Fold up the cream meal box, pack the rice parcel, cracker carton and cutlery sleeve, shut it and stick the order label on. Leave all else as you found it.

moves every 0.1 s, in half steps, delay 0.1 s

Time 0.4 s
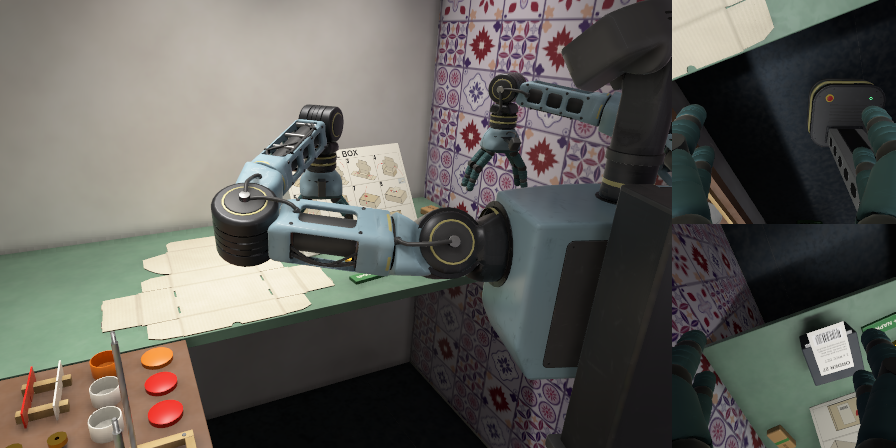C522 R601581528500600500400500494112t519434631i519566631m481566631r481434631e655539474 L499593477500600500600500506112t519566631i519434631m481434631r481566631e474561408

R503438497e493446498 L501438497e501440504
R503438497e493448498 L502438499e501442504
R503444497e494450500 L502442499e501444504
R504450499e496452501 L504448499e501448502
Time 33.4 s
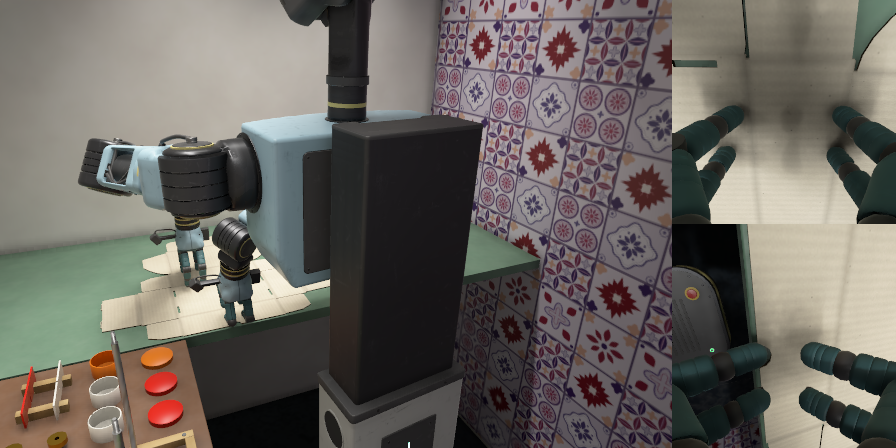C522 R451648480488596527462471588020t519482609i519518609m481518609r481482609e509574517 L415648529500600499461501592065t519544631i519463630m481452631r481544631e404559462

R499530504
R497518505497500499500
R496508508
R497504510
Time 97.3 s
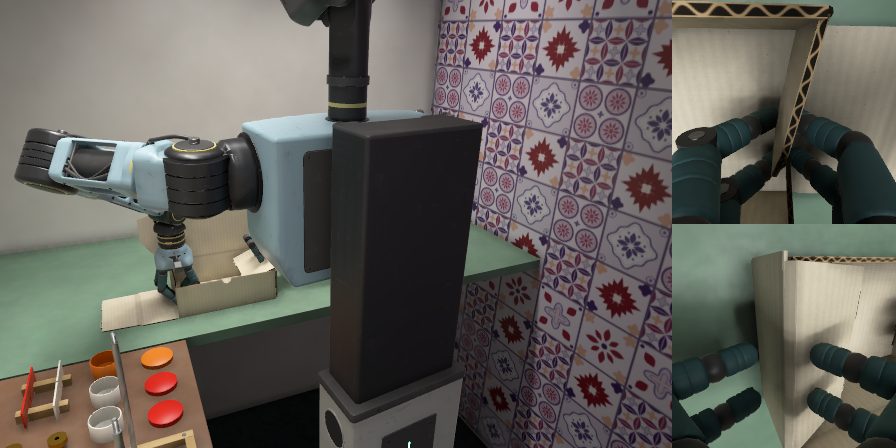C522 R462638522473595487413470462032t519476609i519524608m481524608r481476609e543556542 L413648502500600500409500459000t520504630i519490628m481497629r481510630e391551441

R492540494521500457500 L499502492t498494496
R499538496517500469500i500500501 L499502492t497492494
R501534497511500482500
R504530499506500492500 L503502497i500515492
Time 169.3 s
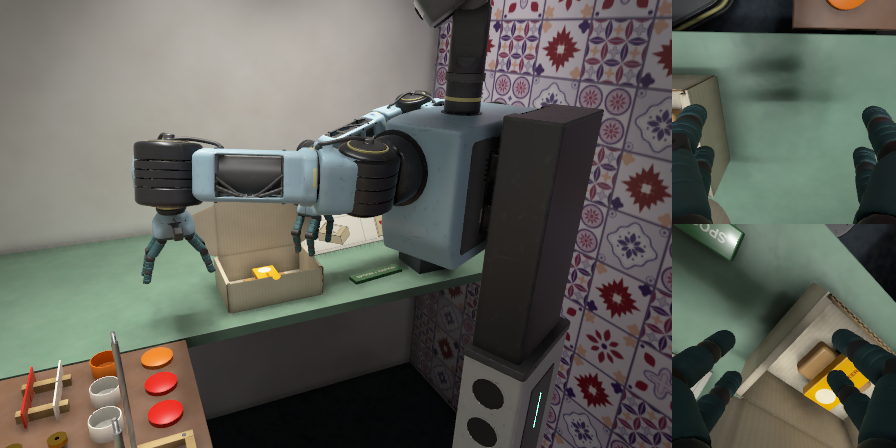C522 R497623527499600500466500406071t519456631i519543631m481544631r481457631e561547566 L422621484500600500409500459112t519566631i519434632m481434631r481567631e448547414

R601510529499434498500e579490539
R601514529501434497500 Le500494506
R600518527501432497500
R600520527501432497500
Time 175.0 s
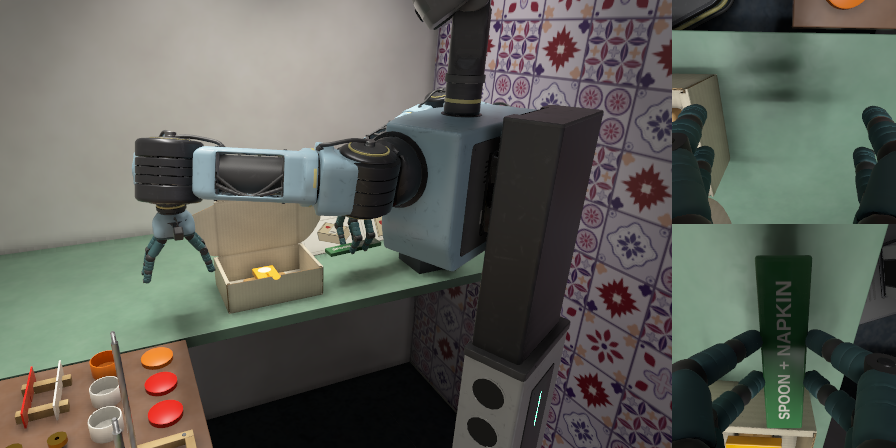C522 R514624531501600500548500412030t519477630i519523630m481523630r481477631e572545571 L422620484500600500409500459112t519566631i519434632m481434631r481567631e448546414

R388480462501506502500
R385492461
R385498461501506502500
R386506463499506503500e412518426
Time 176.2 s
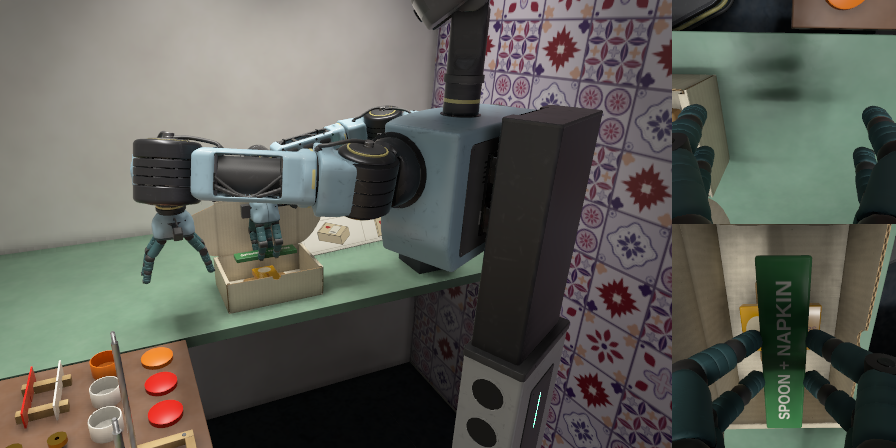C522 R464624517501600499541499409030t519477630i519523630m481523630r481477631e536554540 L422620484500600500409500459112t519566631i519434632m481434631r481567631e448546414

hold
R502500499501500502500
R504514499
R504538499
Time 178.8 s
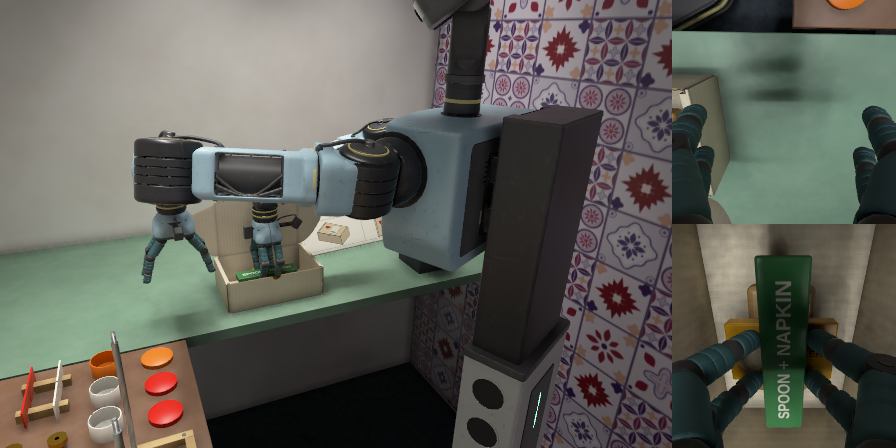C522 R464637517500600500541500409035t519474631i519525631m481525631r481474631e536561538 L422621484500600500409500459112t519566631i519434632m481434631r481567631e448546414

Rr500492500
hold
hold
R504496501
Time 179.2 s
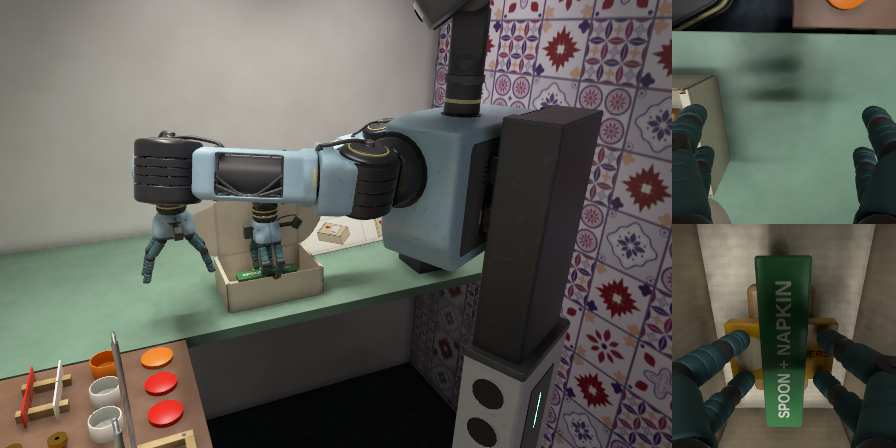C522 R464637517500600500541500409050t519467631i519533631m481532631r481467631e536561538 L422621484500600500409500459112t519566631i519434632m481434631r481567631e448546414

R504492501
R504482499e495486497
R502470499
R502458499
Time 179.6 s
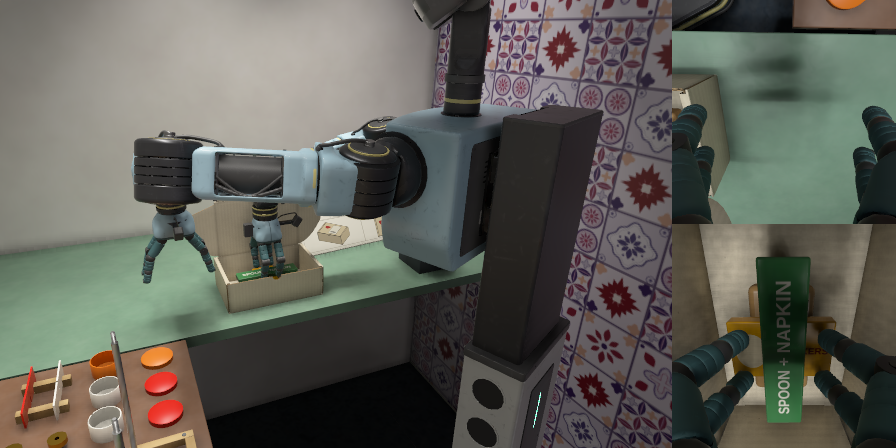C522 R464635517500600500541500409050t519467631i519533631m481533631r481467631e536559538 L422620484500600500409500459112t519566631i519434632m481434631r481567631e448546414

R504446501
R522448501500512500500
R550460504500534500500
R575474508500550500500
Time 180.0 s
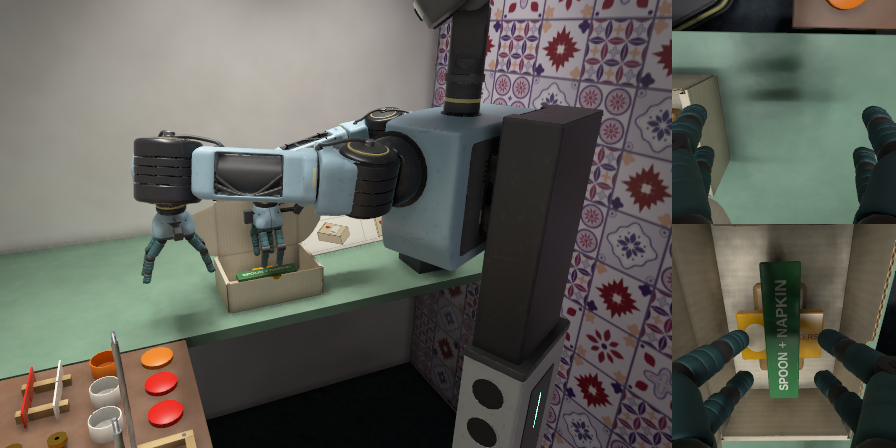C522 R467626517499600500534500406050t519467631i519533631m481533631r481467631e538553544 L422621484500600500409500459112t519566631i519434632m481434631r481567631e448546414

R587480513499560498500e548470568
R588482517499562498500e550470561 Le499500504
R587484519499562498500e553474556
R585484520497562499500e556476553
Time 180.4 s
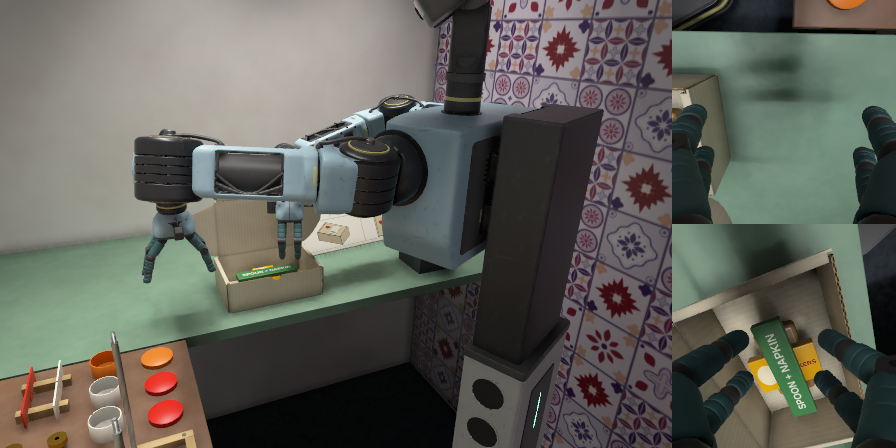C522 R483623520499600501497501400050t519467631i519533631m481533631r481467631e548548556 L422620484500600500409500459112t519566631i519434632m481434631r481567631e448546414

R585484520497562499500
R585484522499562496500
R585484522499562496500
R584484522499562498500
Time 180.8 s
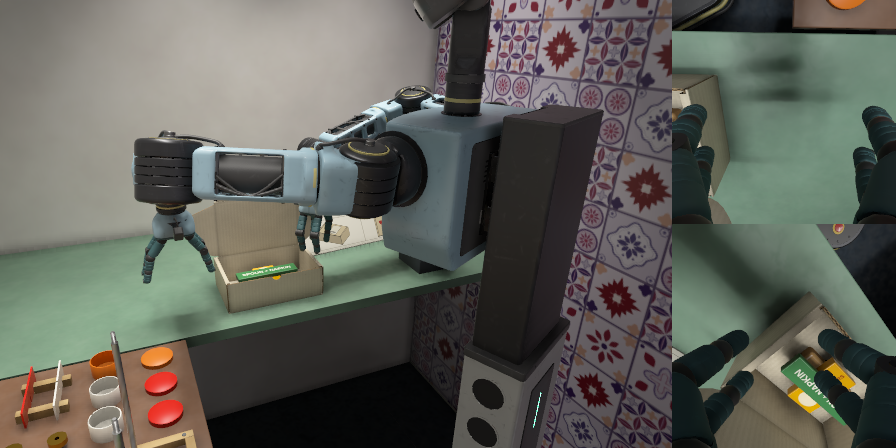C522 R497620524499600500459500409050t519467631i519533631m481533631r481467631e559544565 L422620484500600500409500459112t519566631i519434632m481434631r481567631e448546414

R585484522499562498500
R569488517499552498500e553484524
R543494509
hold
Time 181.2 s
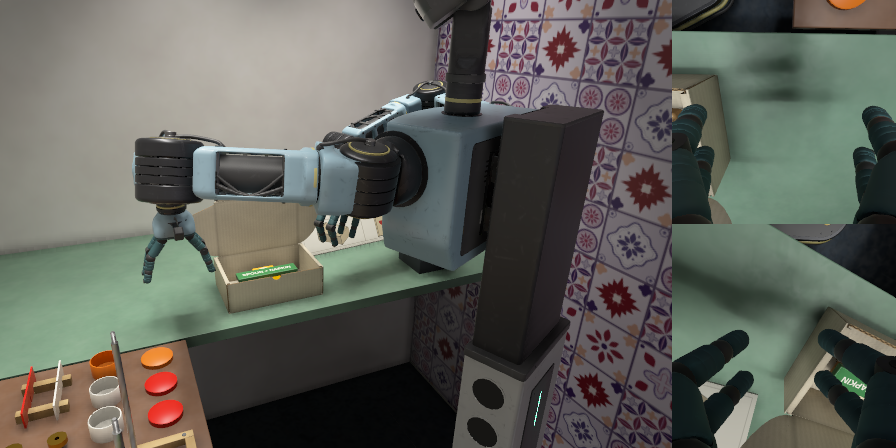C522 R509618527499600500433499426050t519467631i519533631m481533631r481467631e569541570 L422620484500600500409500459112t519566631i519434632m481434631r481567631e448546414

hold
hold
hold
hold
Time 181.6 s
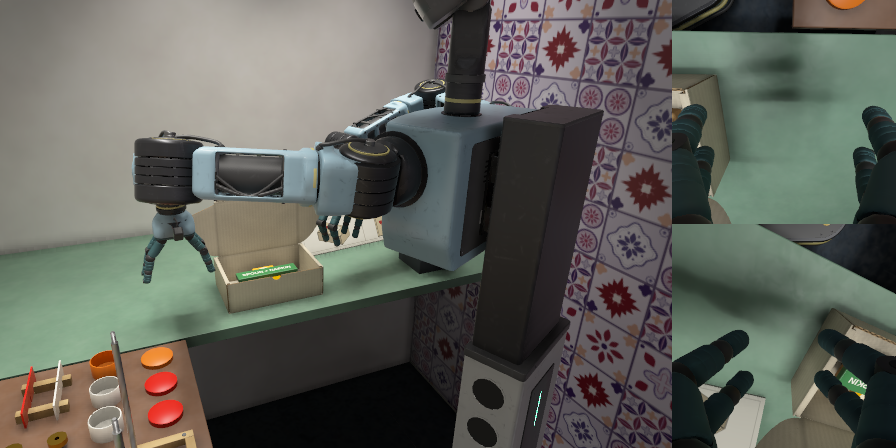C522 R510618527500600500432500426050t519467631i519533631m481533631r481467631e569541570 L422620484500600500409500459112t519566631i519434632m481434631r481567631e448546414

hold
B500506496
B500517488
R499498498 B500528480
B501538473
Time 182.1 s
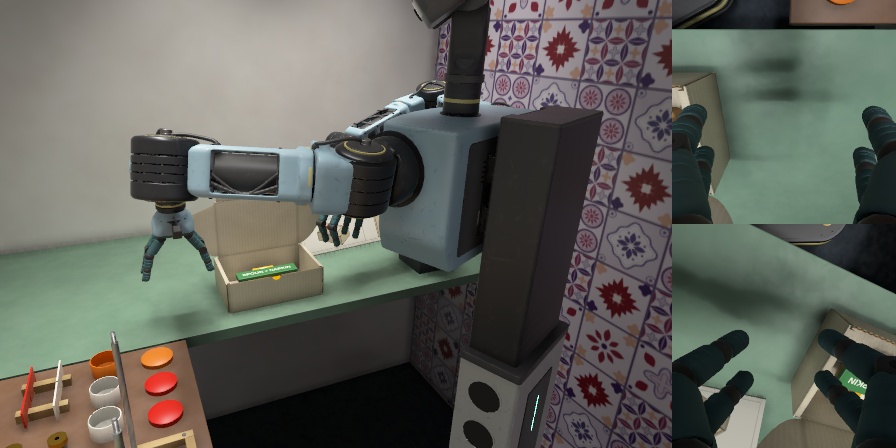C522 R508618524499600500429499429050t519467631i519533631m481533631r481467631e569541565 L418620485500600500407500463112t519566631i519434632m481434631r481567631e442546413

B501547467
B501553462
B501556460
B502558459
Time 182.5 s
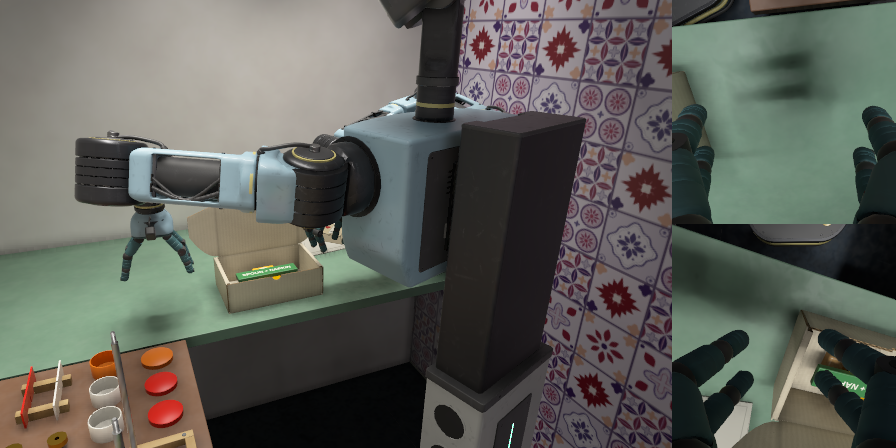C522 R500618514500600500423500437050t519467631i519533631m481533631r481467631e566541548 L407620485500600500404500473112t519566631i519434632m481434631r481567631e423546412

R502500499 B502557460
B501553462
B501547466
B501539472
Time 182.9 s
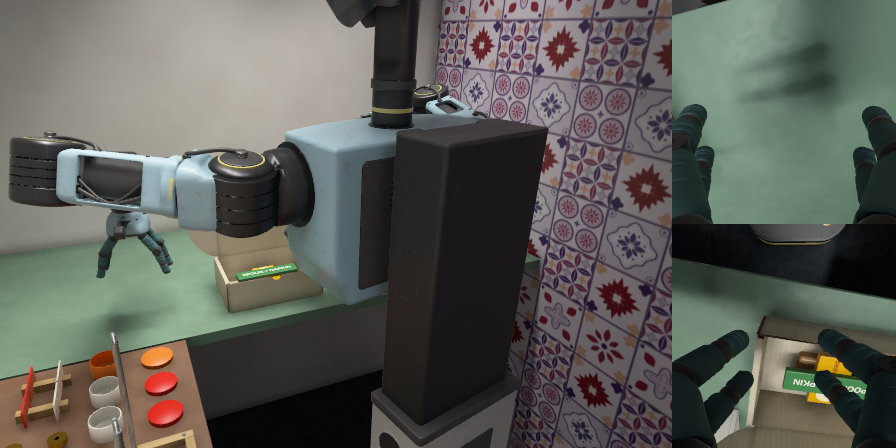C522 R491618505500600500416500446050t519467631i519533631m481533631r481467631e560541532 L395621487500600501401500484112t519566631i519434632m481434631r481567631e403546413

L507496502 B500529479
B500518487
hold
hold
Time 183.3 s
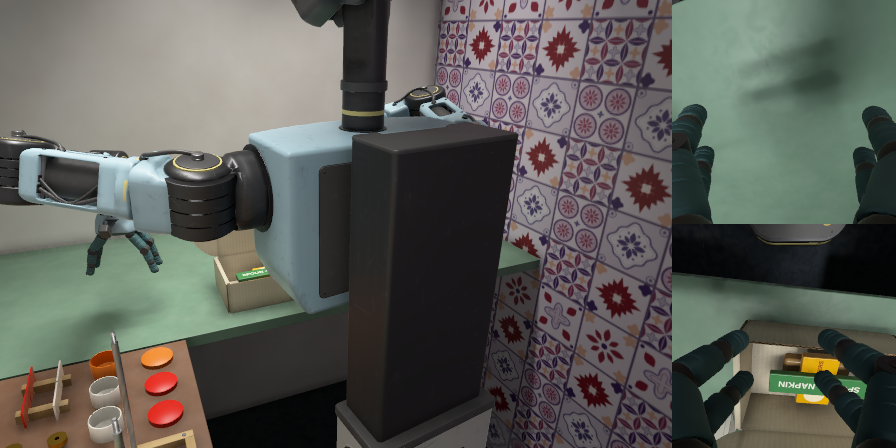C522 R487618503500600500414500450050t519467631i519533631m481533631r481467631e558541526 L391621488500600500401500489112t519566631i519434632m481434631r481567631e395546414

R504500501500496500500t500501500i500499500m500499500r500501500 L507496502499496498500t500499500i500501500m500501500r500498500 B500500500
R492504496500476500500t500505500i500495500m500495500r500505500 L517488513501480489500t500487500i500512500m500512500r500488500
R480508492500452500500 L528480526503462478500
R474512492500436500500t500505500i500495500m500495500r500505500 L539472540502450470500t500489499i500510499m500511499r500490499
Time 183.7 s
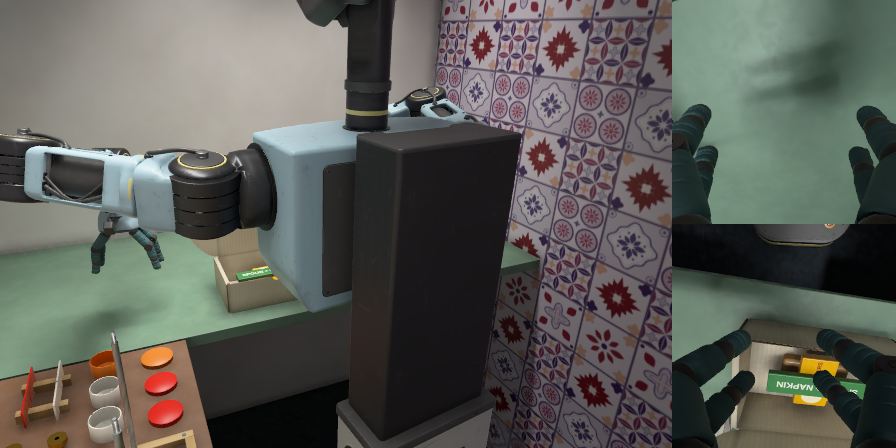C522 R486618502500600500421500439044t519470631i519530631m481530631r481470631e556542526 L394619491506600501403506478096t519556631i519443632m481442632r481558632e396546415

R477512495500430500500t500504500i500495500m500496500r500505500 L544470544500444464500t500489500i500509499m500510499r500490499
R479512494500430500500t500504500i500495500m500496500r500505500e473506496 L547468545497444461500t500488500i500510499m500511499r500489499
R479512494501430502500t500502500e475506496 L546468543496446457500t500487500i500511500m500512500r500489500
R477512493501430502500t500505499i500492498m500491498r500508498e475506496 L545466540495448455500t500488500i500512500m500513500r500488500
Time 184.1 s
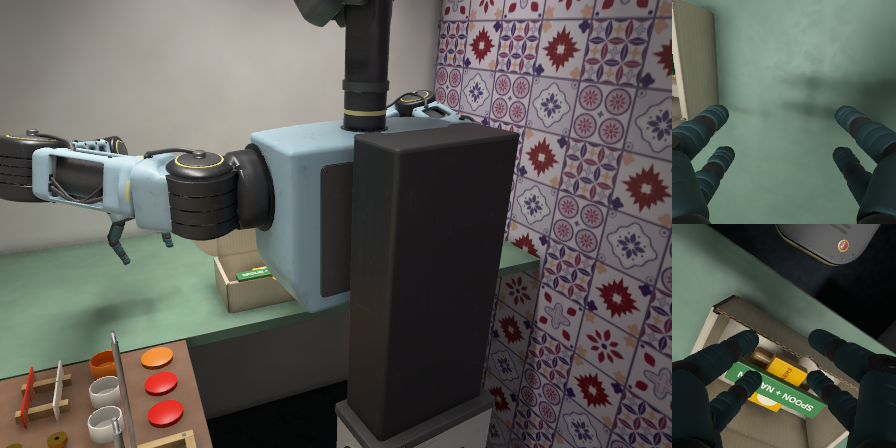C522 R482621502500600500455500411034t519475631i519525631m481525631r481475631e551543525 L402613499528596505420527446071t519542631i519454631m481455631r481546631e397548421

R477512493500430500500t500501500i500498500m500498500r500502500 L542464536493450454500t500488500i500512500m500513500r500488500
R477512493500428500500t500505500i500493499m500493499r500507499 L541464535490452453500t500488500i500512500m500512500r500488500
R477512495500428500500t500499501i500503501m500503501r500498501 L539464533488454451500t500490500i500512500m500512500r500488500
R477512495501430502500m500503501r500497501 L536462530487456449500t500495500i500511500m500510500r500489500
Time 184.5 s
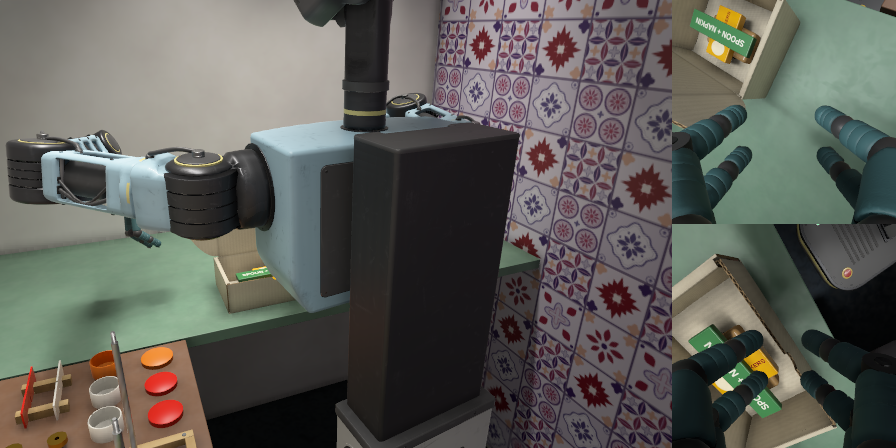C522 R477623501501600500499500400026t519478631i519520630m481520630r481480630e546545524 L410607506552584512451541423043t519527631i519468631m481469631r481532631e398550425

R479514494501432502500 L532462527486458448500t500497500i500505500m500505500r500495500e507516521
R483524493501442502500 L527462525483460444500t500499500m500501500
R486534496500454500500e477516493 L522462522483464444500t500495499i500505499m500505499r500495499e510532518
R493552498500474500500e479522494 L517460520481466443500t500499500i500501500m500501500r500499500e512550517
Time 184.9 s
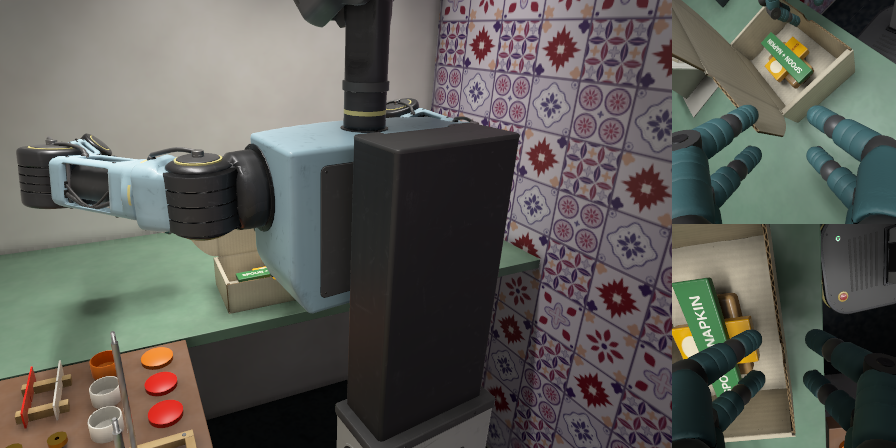C522 R473627500500600500536500407032t519476631i519524631m481524631r481476631e542548523 L415599511574565521488543410033t519524631i519474631m481474631r481526631e400554428

R499562498 L514462516480468441500t500496499i500507498m500507498r500493498e513560514
R503548497501498502500 L508466512480470441500t500502500i500501500m500500501r500499500e514560510
R504524499 L503468509479472439500e516558511
L497470505479476439500m500498501r500502501e522556514
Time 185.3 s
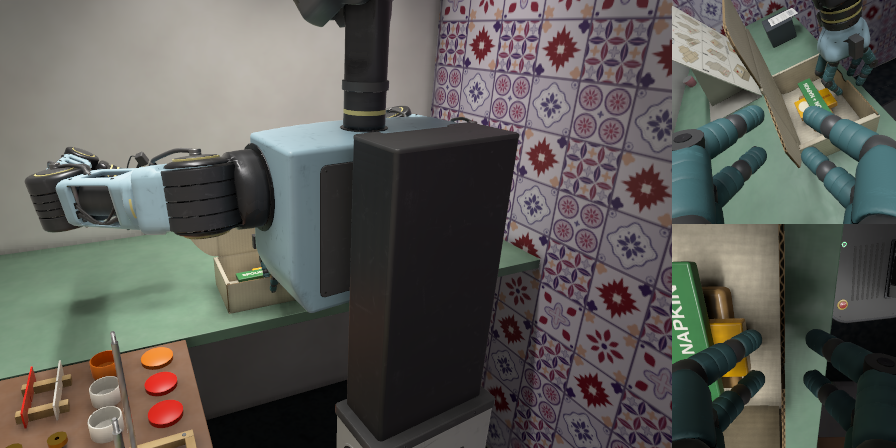C522 R473636500500600500540500408032t519476631i519524631m481524631r481476631e540552522 L417592515588538529519529406030t519523630i519477631m481477631r481523630e402564429

L492472501479478437500e523558513
R502498499 L487476498479480437500e524556515
L487480498481484439500e528552514
L515488508488490458500e523548505
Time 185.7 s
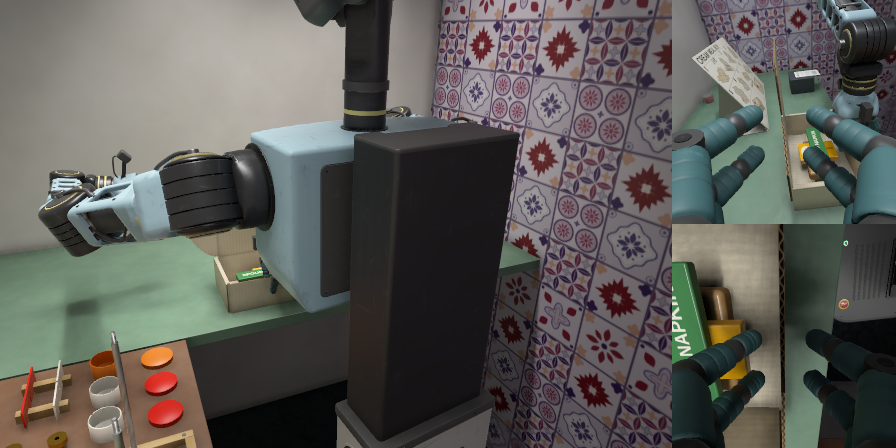C522 R473636500500600500540500408032t519476631i519524631m481524631r481476631e540552522 L414587515592507538538505407031t519524631i519477631m481476631r481524631e406574431

L549494519e518542498
L573498528498498494500
L573498528
L551498519
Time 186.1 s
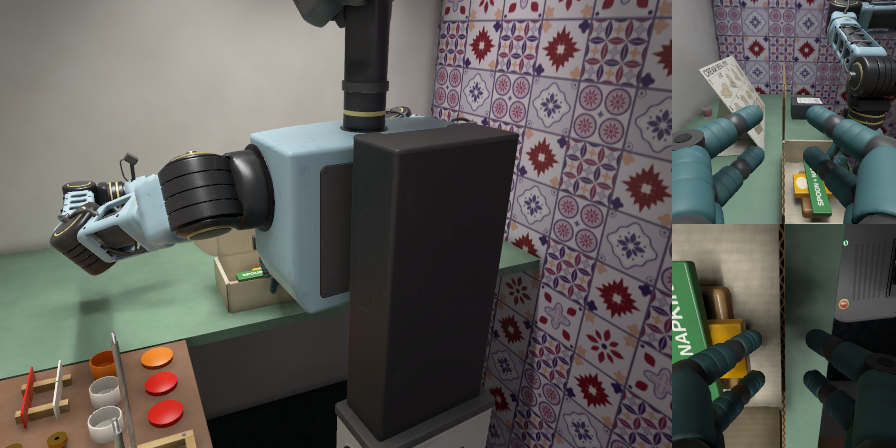C522 R473636500500600500540500408032t519476631i519524631m481524631r481476631e540552522 L425586520592500540540498408031t519524631i519477631m481476631r481524631e408580429

L526498508
hold
hold
hold
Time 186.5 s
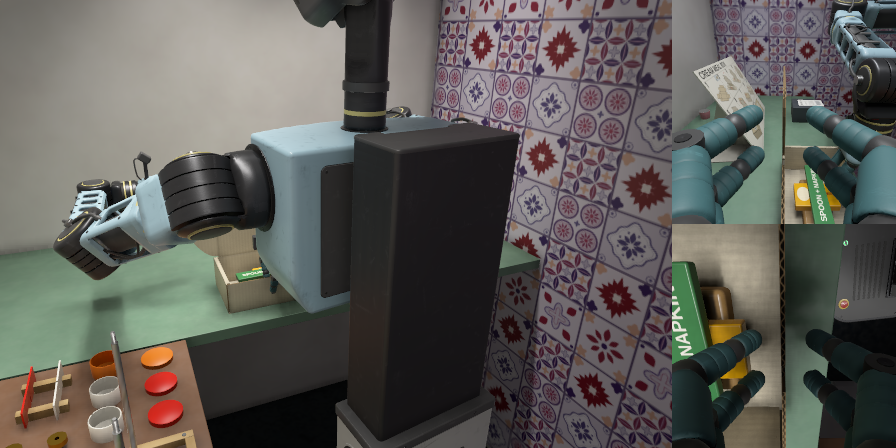C522 R473636500500600500540500408032t519476631i519524631m481524631r481476631e540552522 L427586521592500540540498408031t519524631i519477631m481476631r481524631e409581429

R504500499t500505500i500495500m500495500r500505500 L518498504t500496500i500505500m500505500r500495500
R502502499 L534498512
Rt500505500i500495500m500495500r500505500 L544500517t500496500m500505500r500495500
R502502499t500504500i500495500m500495500r500505500 L546500516t500496500i500504500m500505500r500495500
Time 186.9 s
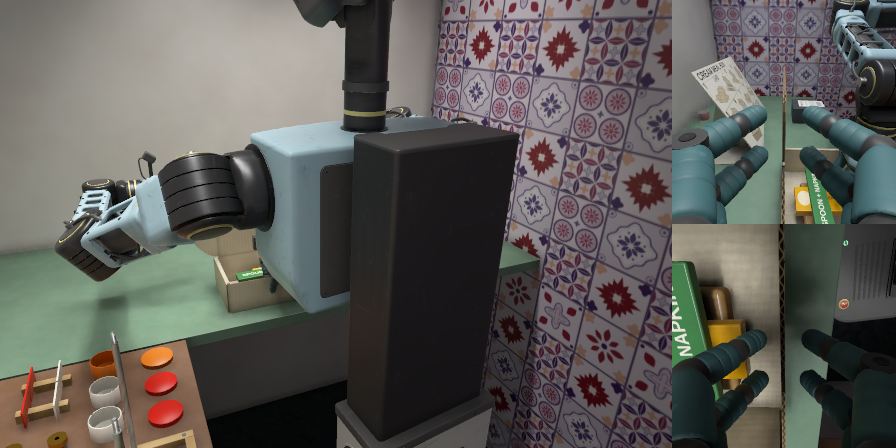C522 R473637500500600500540500408023t519481631i519520631m481519631r481481631e540553522 L431586523592500540540499408023t519520631i519481631m481481631r481520631e410582430

Rt500503499i500496499m500496499r500505499 L544500517
Rt500502500i500498500m500498500r500502500 L541498516t500499500m500503499r500497499
Rt500504499i500495499m500495499r500505499 L529498509t500496499i500508498m500508498r500492498
Rt500499500i500501500m500501500r500500501 Lt500499500i500502499m500503499r500497499
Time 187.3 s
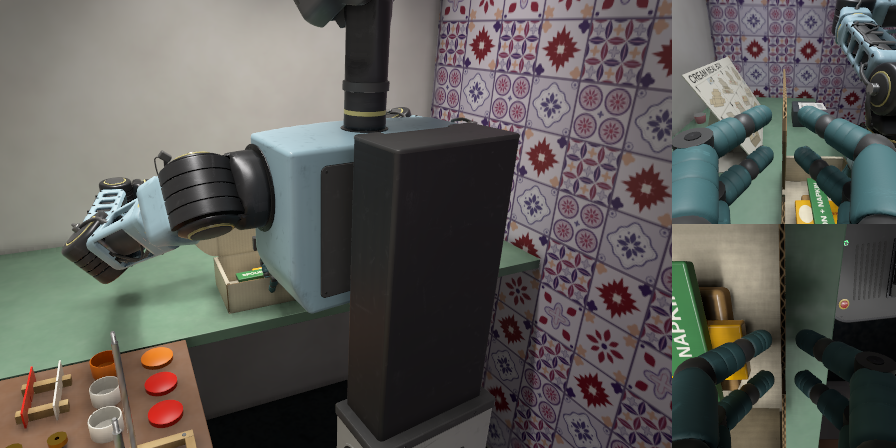C522 R473637500500600500540500408015t519484631i519516631m481516631r481485631e540553522 L438586526592500540540499408016t519517630i519485631m481485630r481515630e411584431

Rt500499500i500500501m500501500r500499500 L506498500t500495499i500507498m500508498r500492498
Lt500500501i500497501m500496501r500503501
Rr500499500
Rt500504500i500495500m500496500r500505500 Lt500497501i500501502m500502502r500499502
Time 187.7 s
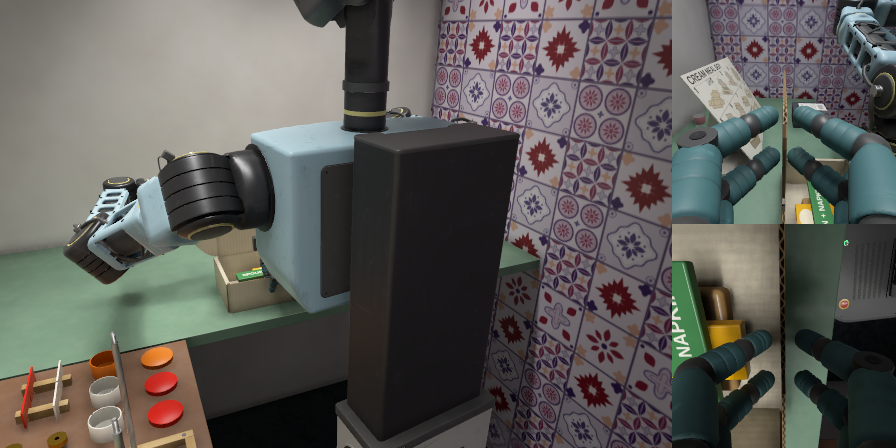C522 R473637500500600500540500408016t519484631i519516631m481516631r481484631e540553522 L438586526592500540540498408013t519515631i519486630m481487630r481513630e411584431

Ri500494499r500505500 Li500503501m500503501r500497501
Rt500504500r500505500 Lt500495500i500504500m500505500r500496500
Rt500504500i500495500m500496500r500505500 Lt500495500i500505500m500506500r500495500
Rt500504500i500496500r500505500 Lt500495500i500505500r500495500
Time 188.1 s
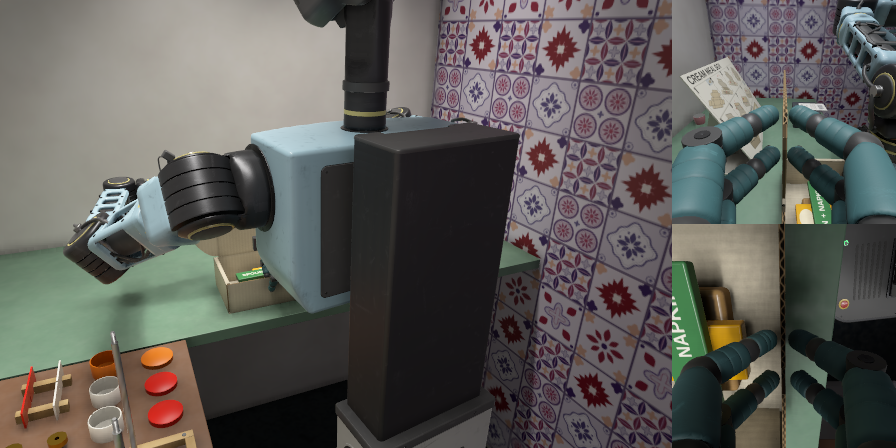C522 R473637500500600500540500408005t519489631i519510631m481512631r481490631e540553522 L438586526592500540540498408004t519510631i519490631m481491631r481510631e411584431

Rt500504500i500496500m500496500r500505500 Lt500495500i500505500m500505500r500495500
Rt500504500i500495500m500496500r500500499 Lt500499499i500502499m500503499r500498499
Rt500499500i500501500r500499499 Lt500491495i500514493m500515492r500486493
Rm500496501 Lt500483490i500525484m500527483r500474484
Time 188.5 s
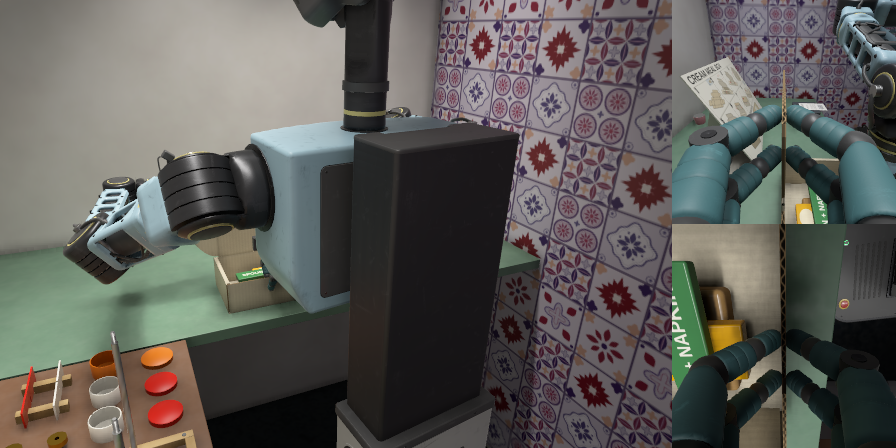C522 R473637500500600500540500408001t519491631i519508632m481508631r481490631e540553522 L438586526592500540540499408000t519508631i519492631m481493632r481508631e411584431

Rt500504498i500493497m500495498r500507498 Lt500478487i500531478m500533476r500468477
Rt500514494i500479490m500483491r500520491 Lt500479488i500530479m500532477
Rt500521489i500470481m500473481r500530482 Lt500480488r500469478
Rt500522488i500468478m500470479r500532479 L503498495503500501500
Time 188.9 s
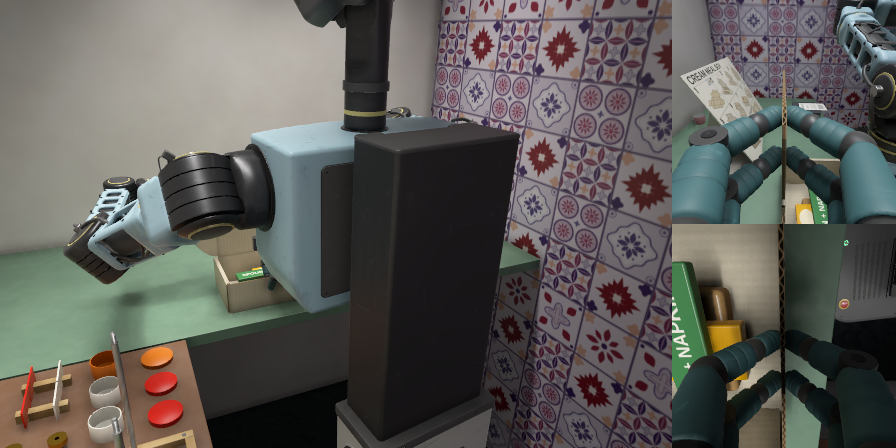C522 R473637500500600500540500408000t519493630i519506631m481506630r481493630e540553522 L438586526592500540540499408000t519506630i519494630m481494631r481506631e411584431

L505500490518500509500
L508500485537500517500
L513506475567500530500e499516477
L516512467592500541500e500522470
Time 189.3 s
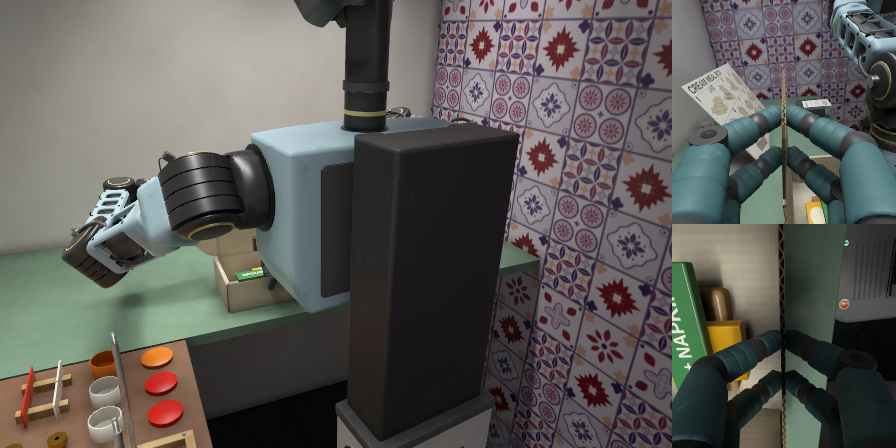C522 R473637500500600500540500408000t519493630i519506631m481506630r481493630e540553522 L439586524592500540539521411000t519506630i519493630m481494631r481507631e411586428

L518520464609500548500e506530468
L516528467615500552500e512534473
L512536473617500553500
L510542480618502555500
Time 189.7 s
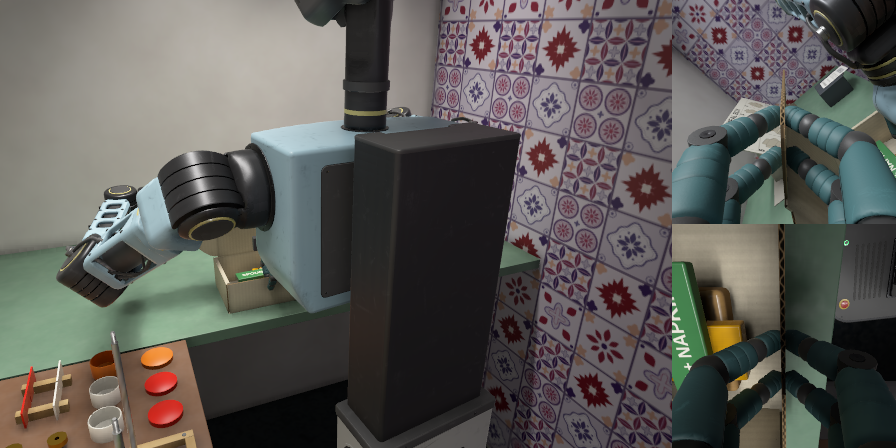C522 R473637500500600500540500408000t519493630i519506631m481506630r481493630e540553522 L442590518591500541523583448000t519505629i519493630m481495630r481507631e412592422

L506546487615502554500
L504546492612500551500e525524504
L502542499602500546500e520516510
L499534503585500539500
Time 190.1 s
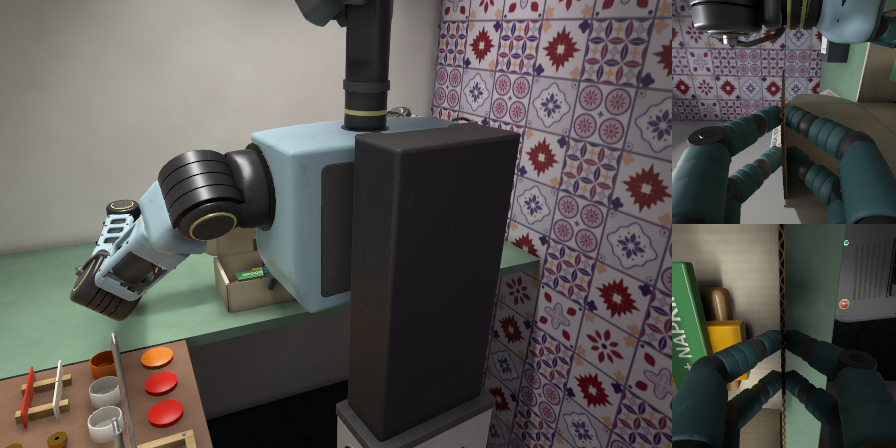C522 R473637500500600500540500408000t519493630i519506631m481506630r481493630e540553522 L443598517592500540494599515000t519506630i519493630m481494630r481507631e417597422

L501518502541500520500
L501498497496500499500t500482489i500531478m500531478r500468477
L503480495449500479500
L503470495426500468500
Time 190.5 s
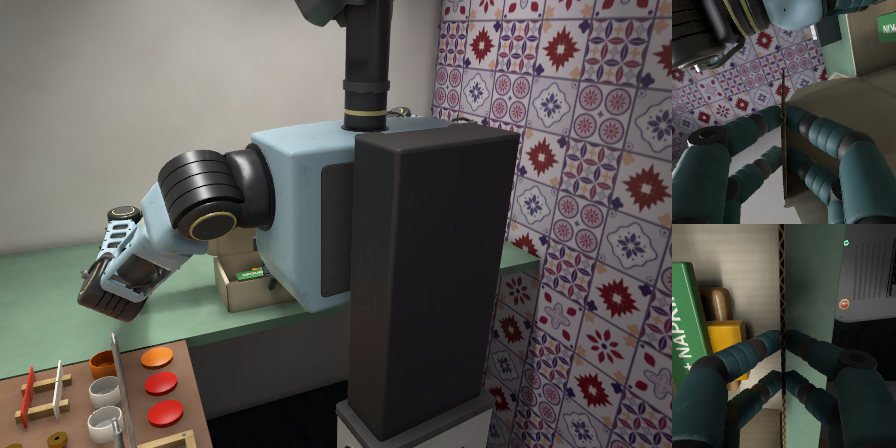C522 R473637500500600500540500408000t519493630i519506631m481506630r481493630e540553522 L443599517591500540490597523000t519506630i519493630m481494631r481507631e417597422

L503476495439500474500
L503488497468500486500
L501496497
hold
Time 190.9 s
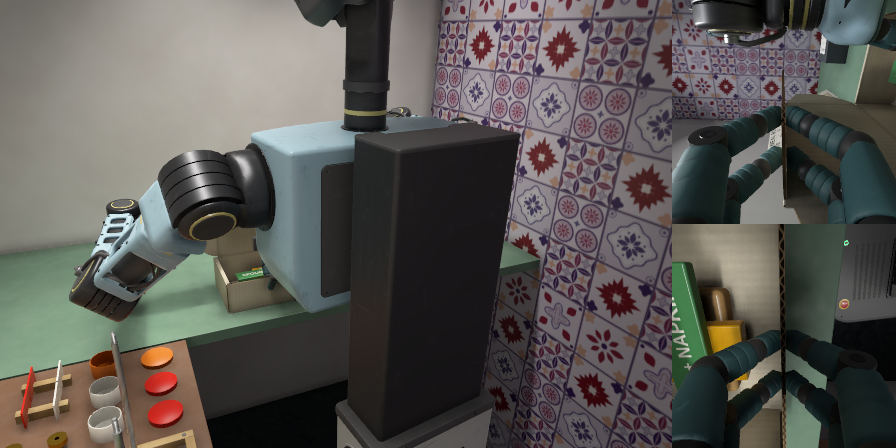C522 R473637500500600500540500408000t519493630i519506631m481506630r481493630e540553522 L443596516591500541501600497000t519506630i519493630m481494631r481507630e416596421

hold
R502496499t500511495i500483491m500484492r500517491 L500488500470500487500t500490496i500517492m500517491r500482491
R502494499t500501500i500501500m500499500r500499500 L499478503443500475500t500501500i500501500m500499500r500499500e485482505
R504490499t500498500i500502500m500502500r500498500 L496474501433500470500t500502500i500498500m500498500r500502500e481478506
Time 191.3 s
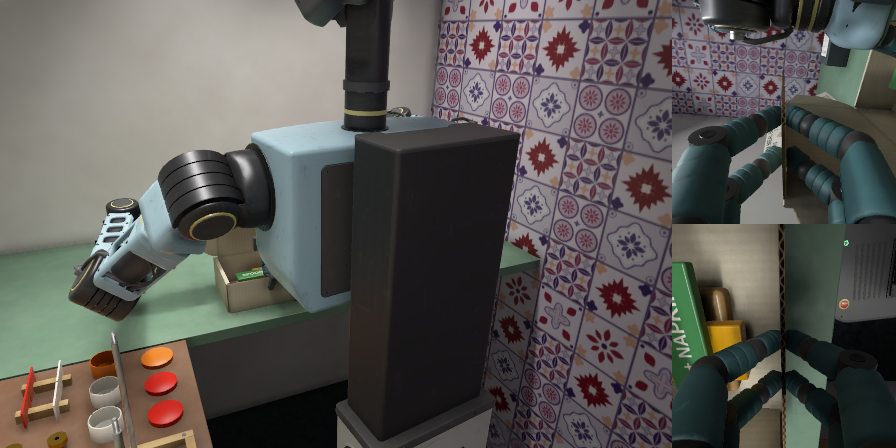C522 R473637500500600500540500408000t519492631i519507631m481507631r481492631e540552522 L442594517591500540508598481000t519507630i519492631m481493631r481507631e415595421

R504484499t500496500i500504500m500504500r500496500 L492476501440500474500t500504500i500496500m500497500r500504500e483478506
R504458499t500490500i500511500m500511500r500490500 L479482494458500481500t500510500i500490499m500489499r500511499
R508432504499500503500t500484500i500518499m500517499r500485500 L464488487470500487500t500515501i500483500m500484500r500516500
R530424528495500510500t500489500i500513500m500513500r500488500 L448492477485500492500i500487500m500487500r500512500
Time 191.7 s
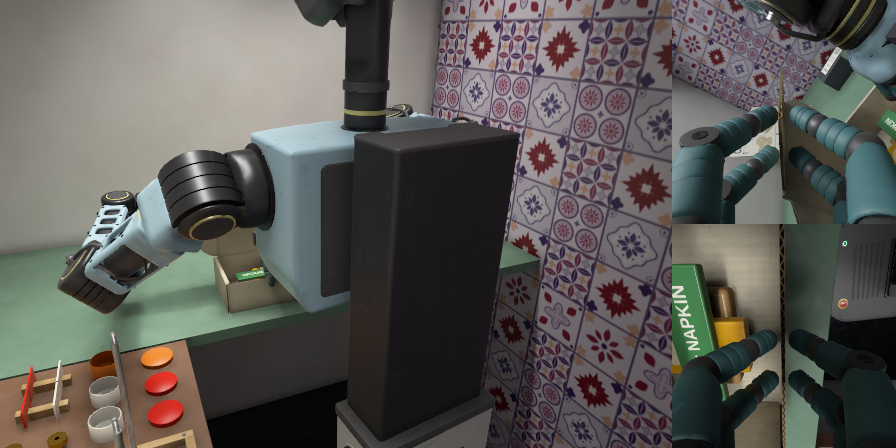C522 R473630500499600500540500408019t519482631i519517631m481517631r481483631e542549523 L438591516592501540520586453018t519517631i519483631m481483631r481517631e412592421

R561430555490500520500 L444494472497502499500i500493500
R581440576486500528500 L456494475517510513500
R590444586485500530500e667494507 L473490482535520528500
R583444590484500533500e657498489 L485488486546528537500
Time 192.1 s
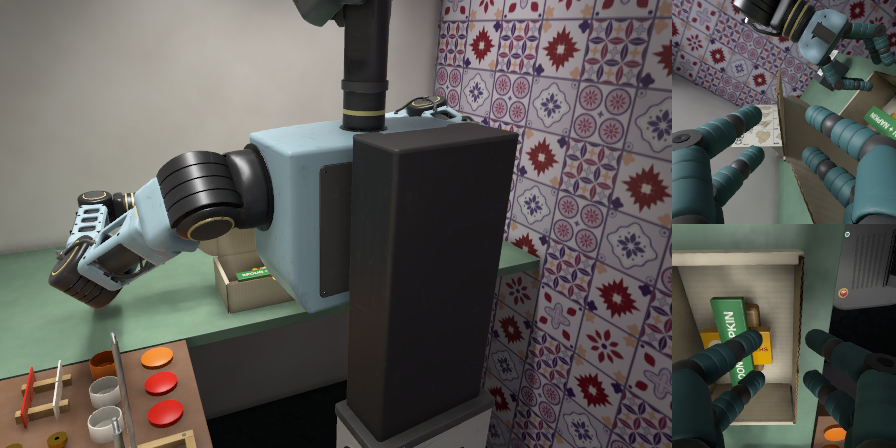C522 R485618512484599493540500408031t519477631i519524631m481524631r481476631e567546527 L429590512593503536513590458031t519524631i519476631m481476631r481524631e410588422

R574442595484500533500e646502476 L487488487550530540500
R564436596484500533500 L488490489551530540500
R558432596485500530500 L486492490552530541500
R553434600487500530500 L489496493550530542500
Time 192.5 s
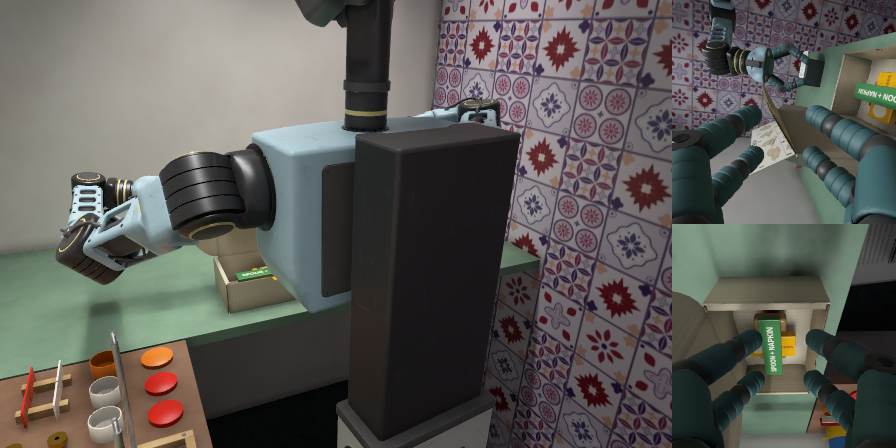C522 R497607529464592483540499409031t519476631i519524631m481524631r481476631e591547522 L427589510596518521484598489032t519524631i519476631m481476631r481524631e409582430

R544440604487500530500 L488496496550530542500
R516452609484500535500 L489498499550530540500
R488468603482500536500 L490500501550530540500
R480482572488502527500 L486502503550530540500
